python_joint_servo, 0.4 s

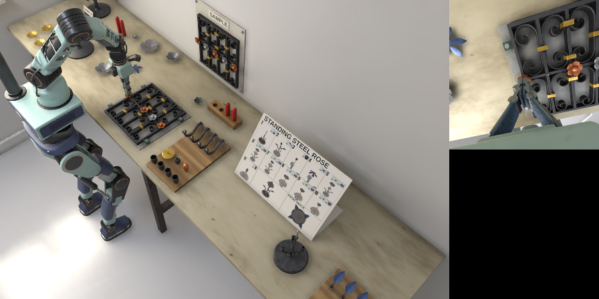R joints 71 38 65 140 -62 40 45, 328 -68 60, 1 0 -100, -2 -100 0, 0. Torso joints 399. Base. Camera -312 -1414 1468, 41 44 -80, 73 -69 0
arm.servo_j([1.233, 0.669, 1.138, 2.446, -1.078, 0.690, 0.786])
arm.gripper.move(0.000)
torso.move(0.399)
base.move(0.000, 0.000, 0.000)

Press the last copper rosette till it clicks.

arm.servo_j([1.254, 0.650, 1.183, 2.434, -1.021, 0.713, 0.756])
arm.gripper.move(0.015)
torso.move(0.398)
